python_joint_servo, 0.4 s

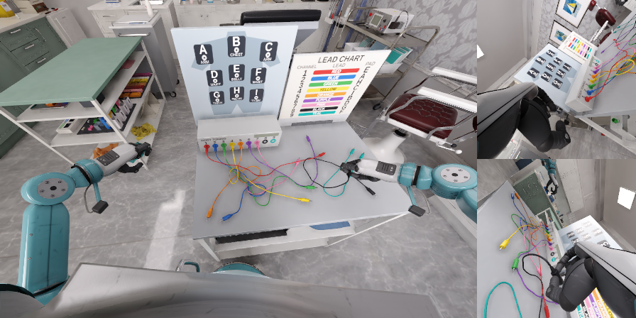R joints 6 66 -13 97 120 -42 -92, 465 -350 128, 45 18 -88, 32 88 34, 2, tips 18 35 106, 19 58 107, 6 45 63. L joints -9 20 29 128 63 -61 -45, 429 338 182, 55 -6 -83, -71 50 -50, 13, tips 18 -27 107, 17 -67 108, 7 -43 74. Torso joints 349. Base. Head 4 52. Camera 129 6 598, 61 5 -79, 8 -100 0
right.servo_j([0.108, 1.157, -0.234, 1.690, 2.087, -0.735, -1.597])
right.gripper.move(0.002)
right.move_thumb(0.018, 0.035, 0.106)
right.move_index(0.019, 0.058, 0.107)
right.move_middle(0.006, 0.045, 0.063)
left.servo_j([-0.156, 0.358, 0.507, 2.233, 1.106, -1.059, -0.794])
left.gripper.move(0.013)
left.move_thumb(0.018, -0.027, 0.107)
left.move_index(0.017, -0.067, 0.108)
left.move_middle(0.007, -0.043, 0.074)
torso.move(0.349)
base.move(0.000, 0.000, 0.000)
head.move(0.076, 0.908)

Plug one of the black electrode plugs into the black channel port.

right.servo_j([0.102, 1.157, -0.229, 1.692, 2.090, -0.733, -1.603])
right.gripper.move(0.000)
right.move_thumb(0.018, 0.041, 0.103)
right.move_index(0.020, 0.050, 0.102)
left.gripper.move(0.012)
base.move(0.002, -0.016, 0.222)
head.move(0.078, 0.908)
